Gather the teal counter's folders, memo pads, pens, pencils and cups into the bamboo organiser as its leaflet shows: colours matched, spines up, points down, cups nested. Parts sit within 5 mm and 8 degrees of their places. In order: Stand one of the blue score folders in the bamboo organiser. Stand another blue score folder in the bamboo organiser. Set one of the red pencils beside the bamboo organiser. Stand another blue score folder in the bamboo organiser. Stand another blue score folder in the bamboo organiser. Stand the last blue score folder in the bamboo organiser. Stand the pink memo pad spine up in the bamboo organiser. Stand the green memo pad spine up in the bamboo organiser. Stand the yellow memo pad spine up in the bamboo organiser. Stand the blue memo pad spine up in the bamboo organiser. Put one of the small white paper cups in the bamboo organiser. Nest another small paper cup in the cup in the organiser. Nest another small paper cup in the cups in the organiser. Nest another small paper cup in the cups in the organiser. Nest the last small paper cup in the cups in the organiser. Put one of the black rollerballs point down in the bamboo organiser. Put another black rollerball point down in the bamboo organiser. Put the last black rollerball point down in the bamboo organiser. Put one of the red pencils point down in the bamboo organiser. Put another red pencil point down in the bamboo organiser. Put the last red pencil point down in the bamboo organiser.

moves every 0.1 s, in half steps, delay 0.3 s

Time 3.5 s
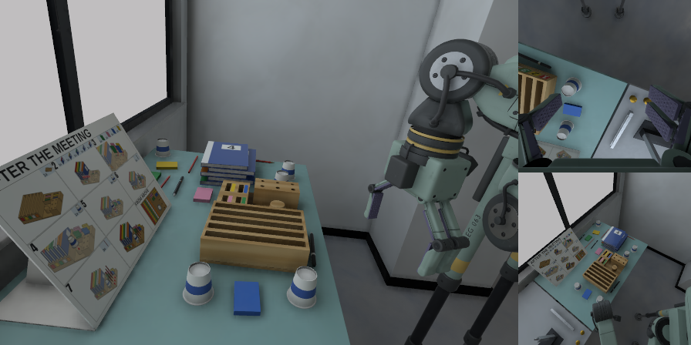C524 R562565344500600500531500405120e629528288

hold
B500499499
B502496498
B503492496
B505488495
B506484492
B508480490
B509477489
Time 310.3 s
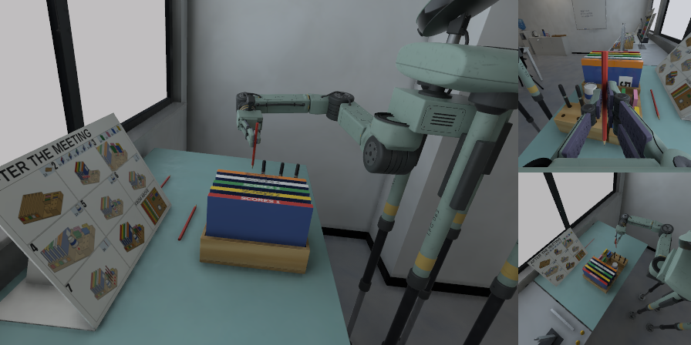C524 R509575479519519404402503481007e587556540

hold
hold
hold
R500508500
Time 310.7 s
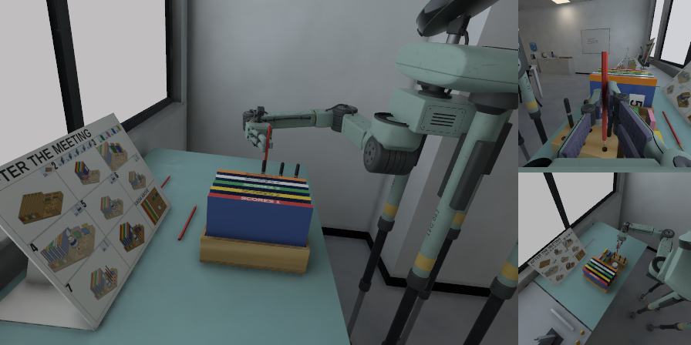C524 R516576472521500402402500479007e592566541

R499518502
R499522502
R499524502
R500530500
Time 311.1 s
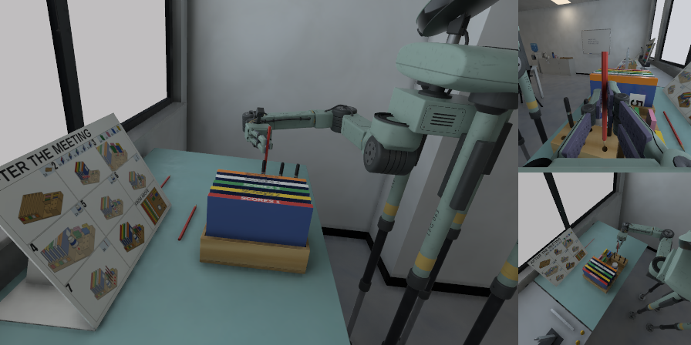C524 R516577472522500402402500478007e592567541

R500538500e500512500
R500542500
R500540500
R500532500
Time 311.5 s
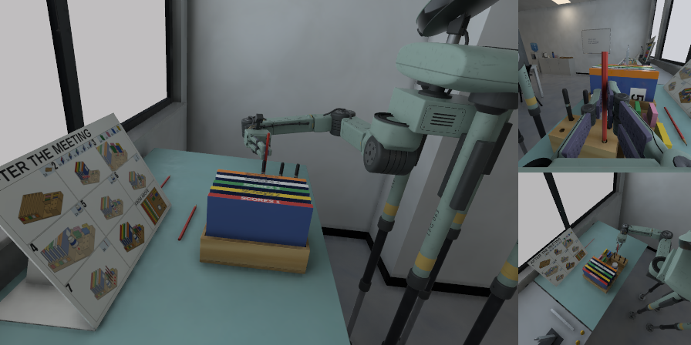C524 R516583472522500402402500478007e592570541

R502524501500500500511
R500514500
hold
R500500500
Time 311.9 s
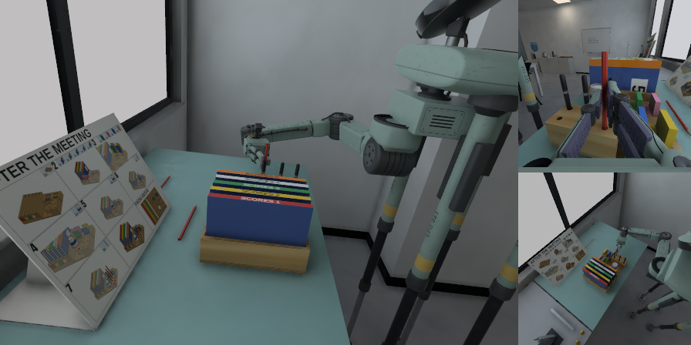C524 R516591472522500402402500478007e591574541

hold
hold
hold
R496498517
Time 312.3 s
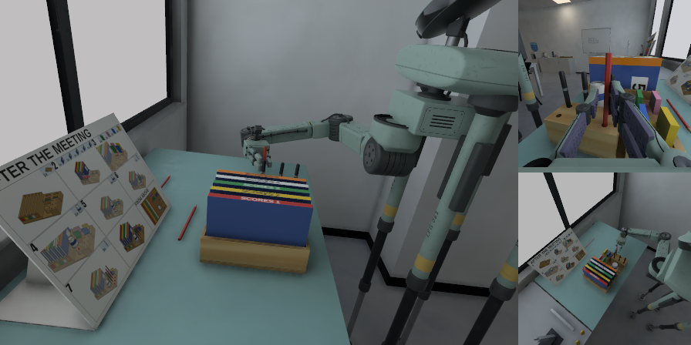C524 R516592472522500402402500478018e591575541

R492496531503500499500
R480498535512498503500
R467502529525494506497
R440510519538492508500e428444487
R416516508547492509500e408432477
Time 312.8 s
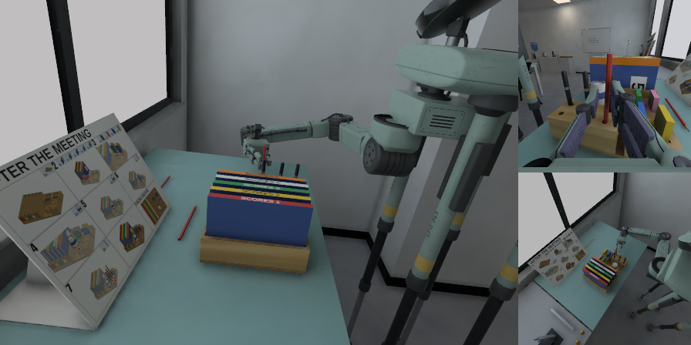C524 R515591475522500402402500478018e591575541

R400520500551494509500e397428465
R396522495551498509500
R396526492554500508500
R395526490552502507500
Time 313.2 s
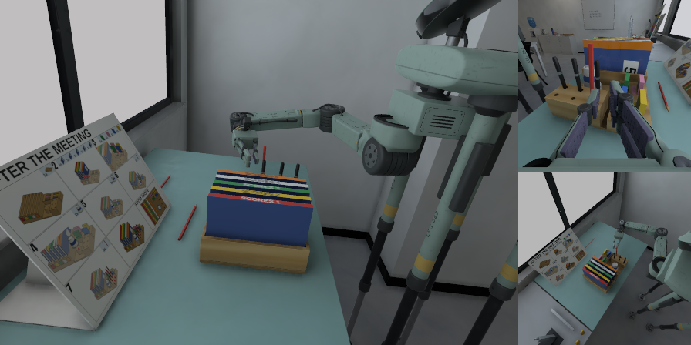C524 R504593480526525407404501474015e577565538

R394526487551504506500e409450434
R397528486548506507500e418456431
R397528484548510510500
R397528479550512511500
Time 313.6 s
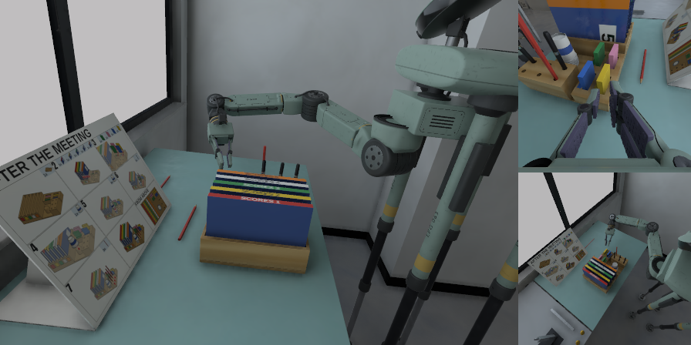C524 R482598479525558423404506474015e557553528

R401524480552514512500
R408522481552518512500
R416516482551520516500
R430512483550520518500
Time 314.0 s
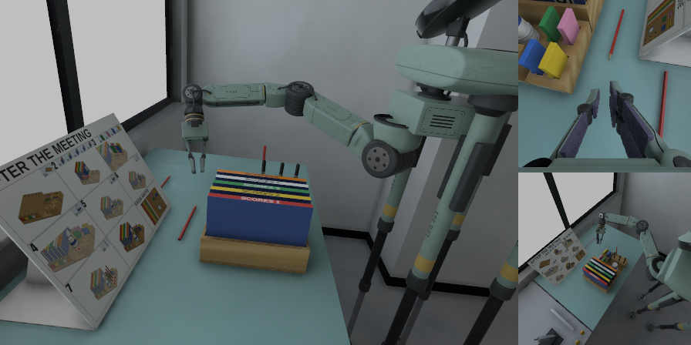C524 R461603475518582446402509482015e540546513

R444506488546518520500e482476458
R454504490539514520500e488488474
R469504492528510516500e494496487
R482502495519508512500e495496492
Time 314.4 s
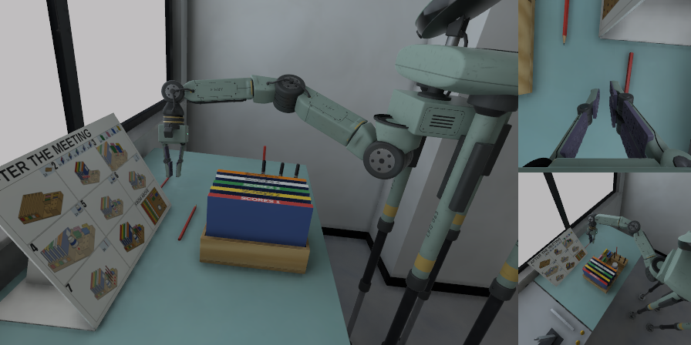C524 R443607472504597477400504497015e530540498

R493502496
R497500498503502502500
hold
hold
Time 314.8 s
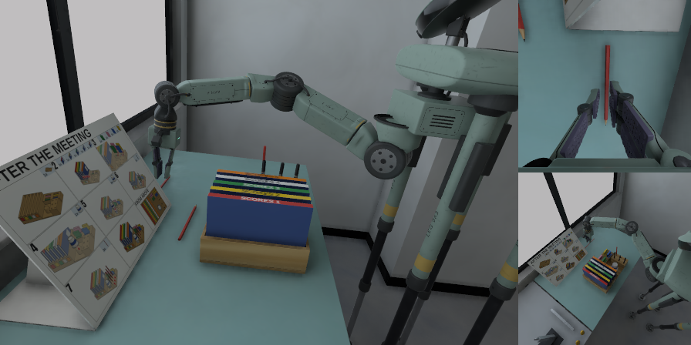C524 R436607470493600499400493505015e528539494

R499516502
R499530502
R497542501
R497544501
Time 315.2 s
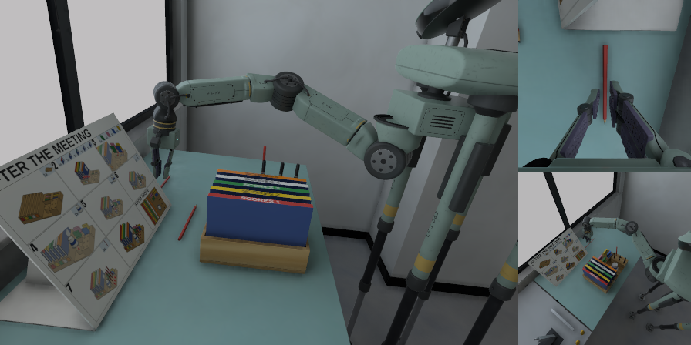C524 R436607469492600501400492505015e528539493

R497538501
R497530501
R497516501
hold
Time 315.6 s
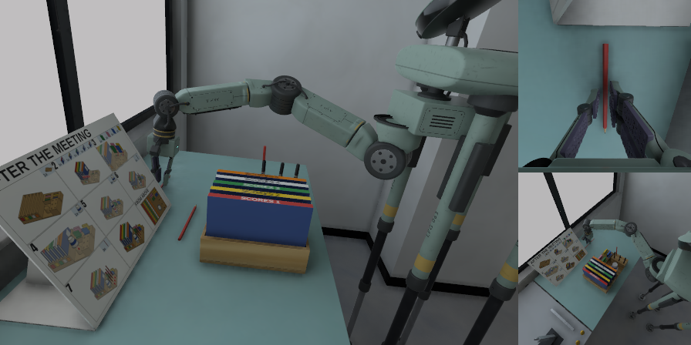C524 R435615470492600500400492505015e527542494

hold
R500508500500498500484
hold
hold
R497506501
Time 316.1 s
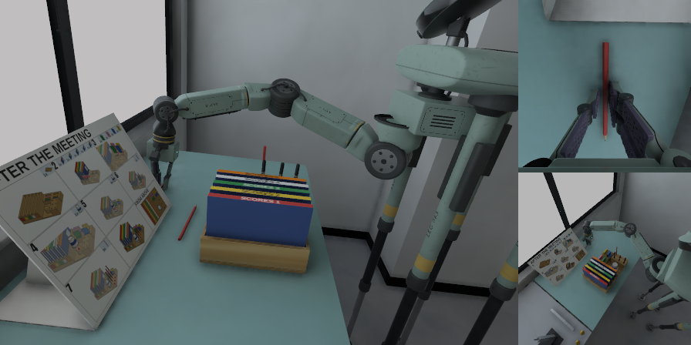C524 R435618470492600500400492505016e526544494

hold
hold
hold
hold
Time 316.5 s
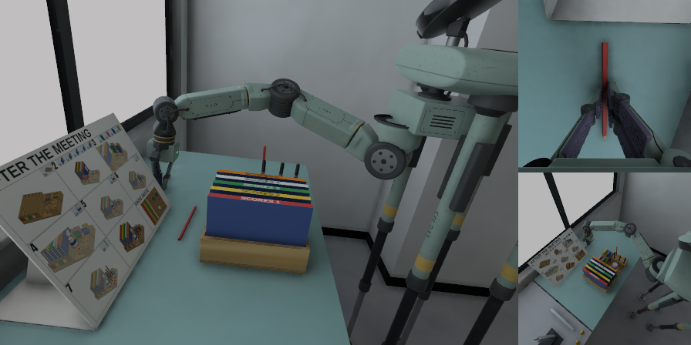C524 R435618470492600500400492505008e526544494

R499492502500498500500
R503480502501492498500
R512474508499476494500
R522478514498460492500
R530484519496450488500
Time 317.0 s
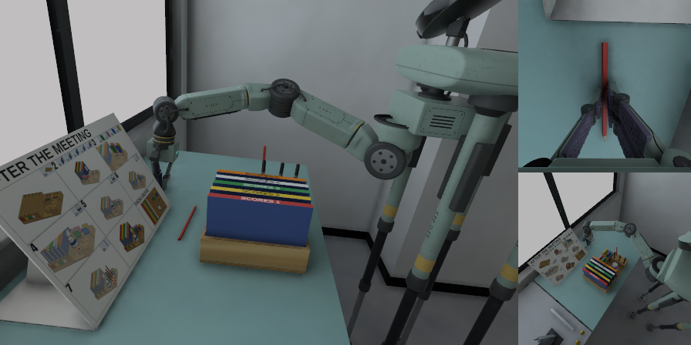C524 R435618470492600500400492504007e526544494

R540484523496446488500
R549484527492446490500
R557484530490444489500
R567484533488444490500
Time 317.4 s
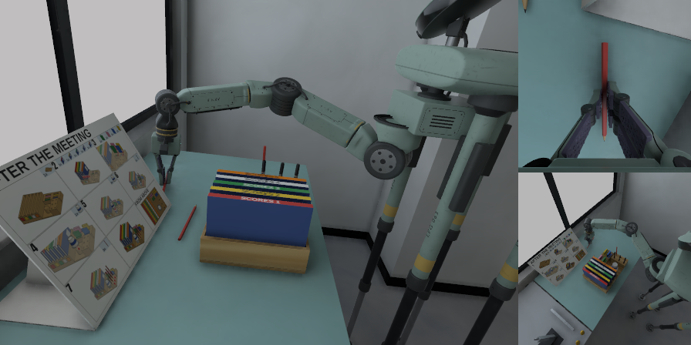C524 R439613472498600498402497478007e528543496

R575482534485444490500
R587480532479448491500e555492559
R598478529475452491500e563494562
R603476521470460491500
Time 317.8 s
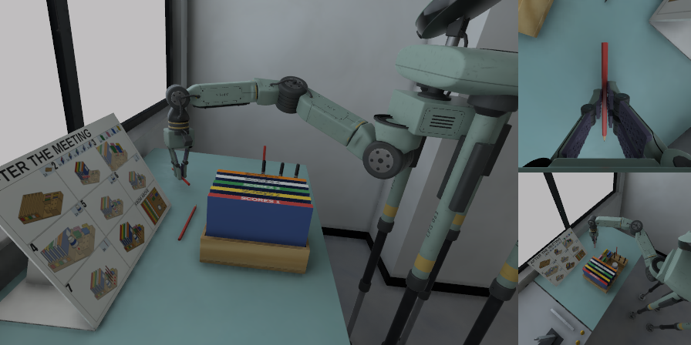C524 R451610479506599492419501441007e535542505

R609472515464468489500
R609468508461478487500
R609466504459488483500e572520551
R605462499457500475500e567522543
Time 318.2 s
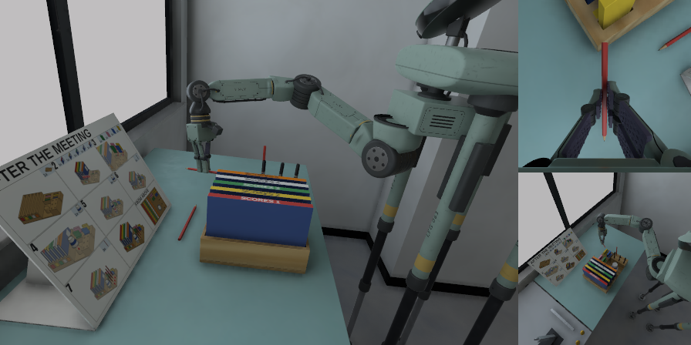C524 R470605484516597480444492418007e548541519

R600458495454508468500e559530538
R588460492454516464500e555534533
R576462492458520461500
R565462492461524461500
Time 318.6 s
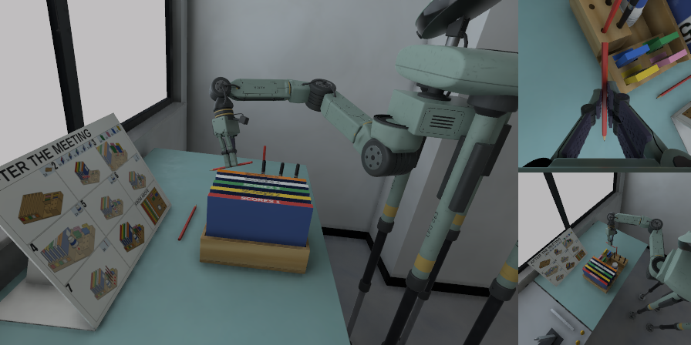C524 R493598486528585456450474418007e564545530

R558462492464528460500
R551466490464530460500
R545468489465532461500e565522518
R541468488467534462500e571516515
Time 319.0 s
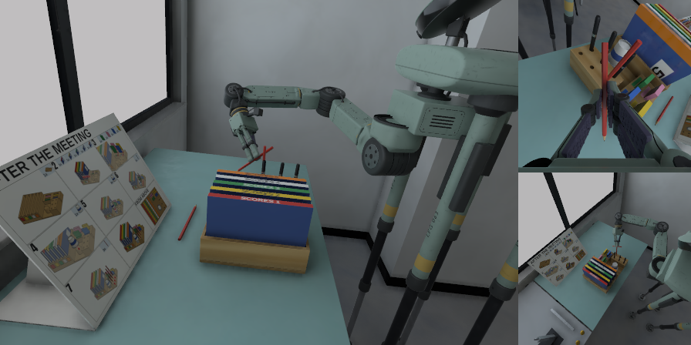C524 R510590484539559429432466435007e576551536

R536470488468536465500e582516512
R533474486471540467500
R528478482474544469500
R526484478477548473500e613504494
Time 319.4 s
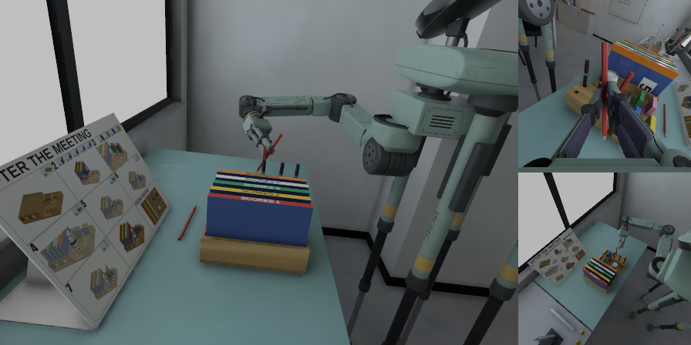C524 R520583482532529410412475460007e590556540

R522492476481550478500
R517500473486548484500
R513506473491546487500
R510510478497536493500e578496474
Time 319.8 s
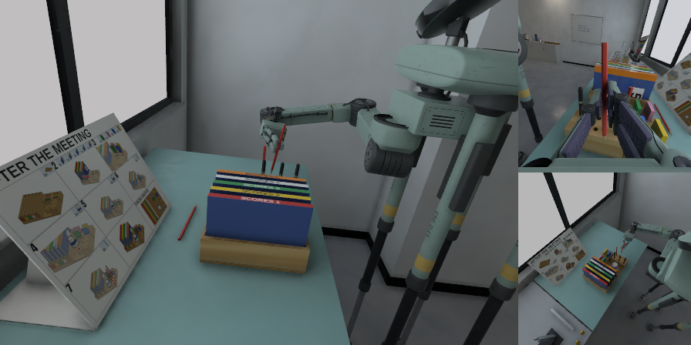C524 R526578478506506400401490493007e612558541

R505510484499524497500
R503506492501512498500
hold
hold
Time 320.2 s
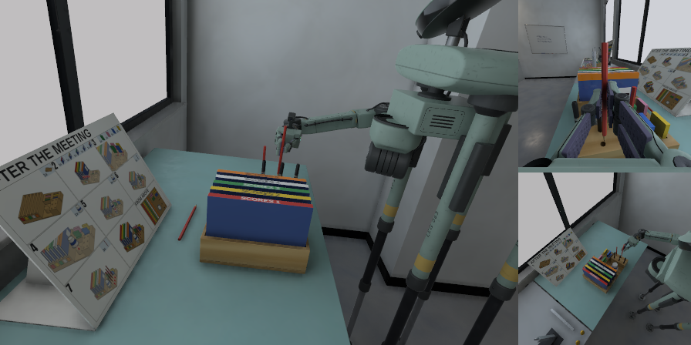C524 R529578472475500403403499525007e633559536

hold
R499508502
R499516502
R499522502
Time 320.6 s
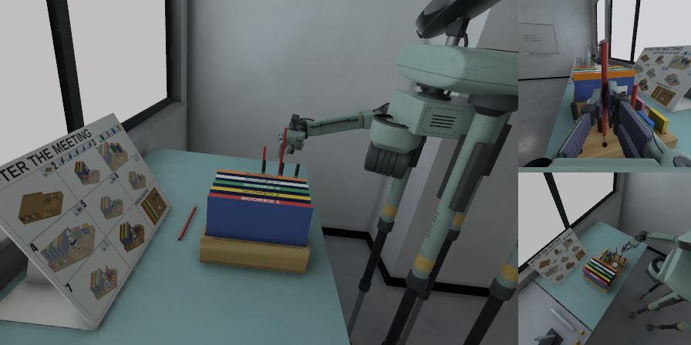C524 R530579471470500405405500530007e636558535

R500526500
R500532500
R500538500e491516503
R500540500e491518503
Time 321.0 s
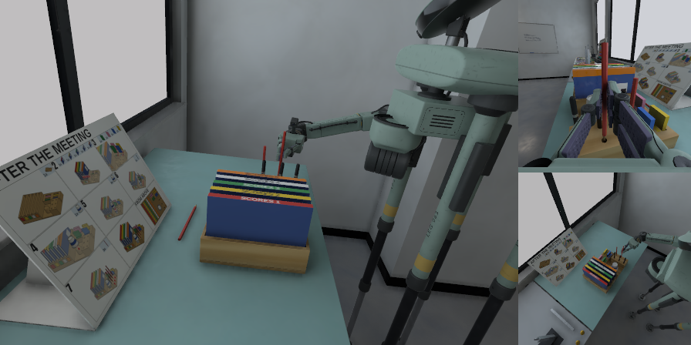C524 R530583472470500405405500530007e636560535

R500538500e491516503
R500530500
R500524500500500500510
R500514500
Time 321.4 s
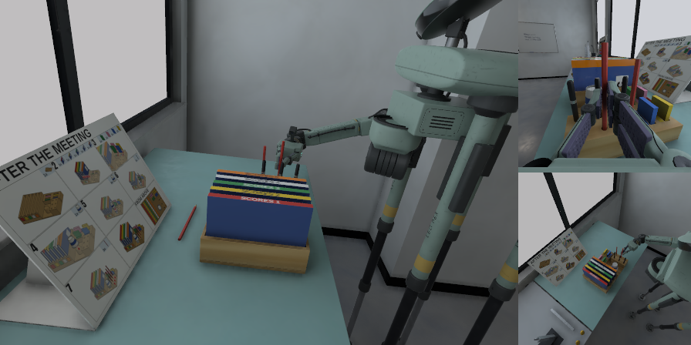C524 R530590472470500405405500530007e635564536

hold
hold
hold
hold
